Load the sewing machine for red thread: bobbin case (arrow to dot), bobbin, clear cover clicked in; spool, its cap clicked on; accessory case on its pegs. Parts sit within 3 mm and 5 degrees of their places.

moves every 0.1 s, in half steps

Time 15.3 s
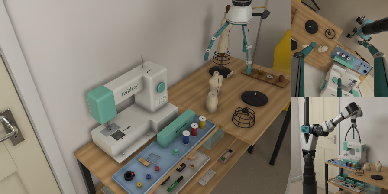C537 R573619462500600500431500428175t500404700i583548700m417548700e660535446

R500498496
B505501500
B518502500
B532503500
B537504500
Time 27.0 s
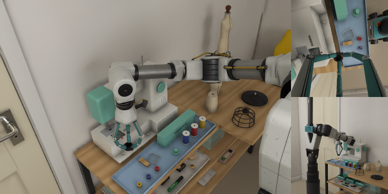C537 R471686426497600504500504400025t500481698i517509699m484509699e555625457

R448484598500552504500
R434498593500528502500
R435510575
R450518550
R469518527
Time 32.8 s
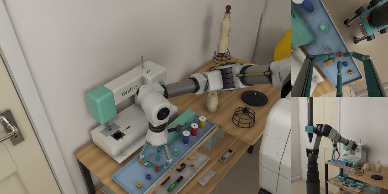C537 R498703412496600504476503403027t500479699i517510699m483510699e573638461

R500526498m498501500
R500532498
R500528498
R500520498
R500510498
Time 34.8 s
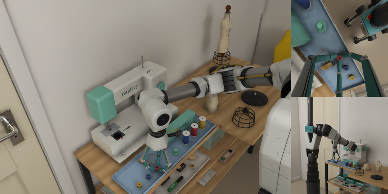C537 R498709412496600504476503403016t500485699i512507699m487507699e574640459

R500486498
R500470498
R498440498
R494418502
R477412515502502502500
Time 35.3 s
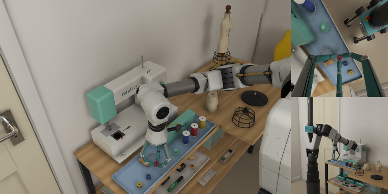C537 R497700413496600504476503403016t500485699i512507699m487507699e573637461

R453420532
R424436554504502504500
R397448573504502504500
R382456586504502504500
R378462592504502504500
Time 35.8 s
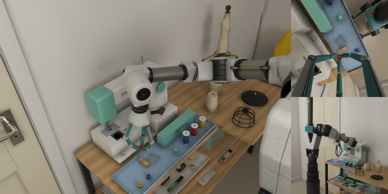C537 R480689425494600506475504403016t500485699i512507699m487507699e564629461

R384472591
R396486589504500504500
R408500582
R421510574
R442516555
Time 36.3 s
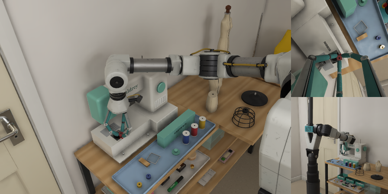C537 R462687441493600507475505403016t500485699i512507699m487507699e553622457

R466518534
R483514515
R494508506
R498504500
hold
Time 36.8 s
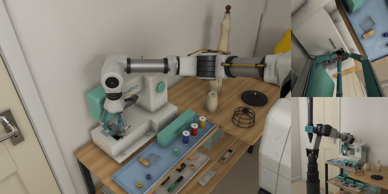C537 R457690446493599507475505403016t500485699i512507699m487507699e551621456

Rm508497498
hold
hold
R500500496
R502502496
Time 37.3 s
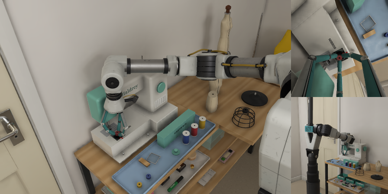C537 R457690446492599508475505403016t500485699i513507699m488508699e551621456

R502506496
R502508496
R500508498
R500508498
R500506496
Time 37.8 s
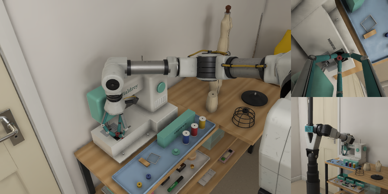C537 R457692446492599508475505403016t500485699i513507699m488508699e551622455

R500504496
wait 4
R500498498
hold
Rm507495497
hold
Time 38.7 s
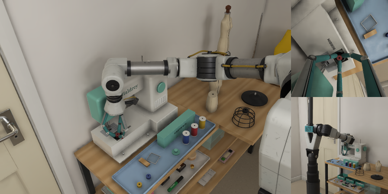C537 R457693445492599508475505403016t500485699i513507699m487507699e551622455

hold
Rt500502499i496498499m504498499
Rt500501500i500500501m500501500
Rt500499500i501501500m499501500
Rt500498500i502501500m499501500
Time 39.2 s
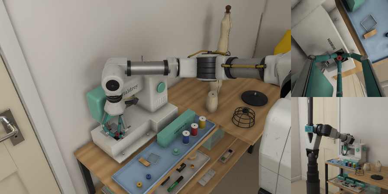C537 R457693446492599508475505403018t500484699i513507699m486508699e551622455

Rt500498500i503501500m499501500
Rt500498500i503502500m498501500
Rt500499500
Ri504502500
hold
Ri504502501
hold
Ri504503502
Ri505503502
hold
R502498498
R504488496i505503502
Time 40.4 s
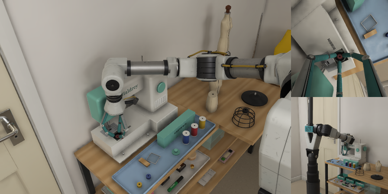C537 R457692446492599508475505403023t500482699i515508698m484509699e551622455

R508478492i506503502
R523474475
R542474456
R565480439t500499500i499499499m499501500
R583486430500494500500t500496500i499500499m497502500
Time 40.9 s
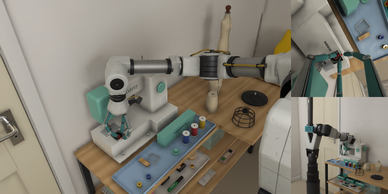C537 R462689440492599508475505403027t500481699i520511700m484509699e554623458

R591498436502468498500t500491500i504503499m492505500
R592508446502438494500t500486501i510507500m488507500
R586516460502414490500t500488500i510506500m490506500
R579518470500402490500t500493500
R575520477499396488500t500498500
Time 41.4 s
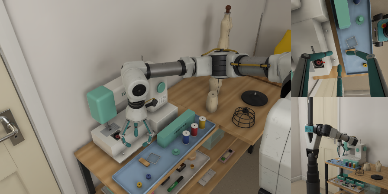C537 R478690431492599507506507400054t500466699i529517699m471517699e565625464

R569522481499396488500
R561524481497400488500
R549530484498406490500
R536542488496416490500
R520554493498428492500
